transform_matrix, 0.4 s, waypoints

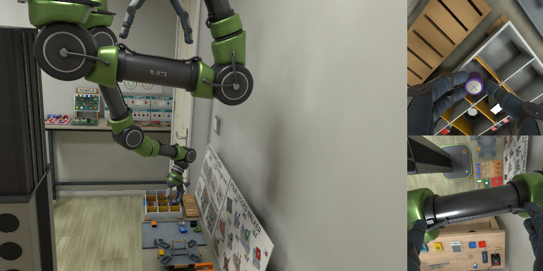R 274 -202 1619, 0 0 -100, 100 0 0, 126, tips 0 -75 146, 12 74 147, -12 74 147. L 411 403 849, 1 1 -100, -75 -66 -1, 19, tips 0 19 145, 12 -17 147, -12 -17 147. Base. Camera 235 -981 1625, 20 93 -30, 98 -18 8
right matrix: 0.000 1.000 -0.002 0.274 1.000 0.000 -0.001 -0.202 -0.001 -0.002 -1.000 1.619; gripper: 0.126; thumb: 0.000 -0.075 0.146; index: 0.012 0.074 0.147; middle: -0.012 0.074 0.147
left matrix: 0.657 -0.754 0.005 0.411 -0.754 -0.657 0.008 0.403 -0.003 -0.009 -1.000 0.849; gripper: 0.019; thumb: 0.000 0.019 0.145; index: 0.012 -0.017 0.147; middle: -0.012 -0.017 0.147
base: 0.000 0.000 0.000

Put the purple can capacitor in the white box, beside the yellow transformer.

right matrix: 0.000 1.000 -0.001 0.274 1.000 0.000 0.000 -0.202 0.000 -0.001 -1.000 1.619
left matrix: 0.659 -0.752 0.003 0.411 -0.752 -0.659 0.009 0.402 -0.004 -0.008 -1.000 0.849; gripper: 0.024; thumb: 0.000 0.021 0.145; index: 0.012 -0.021 0.147; middle: -0.012 -0.020 0.147
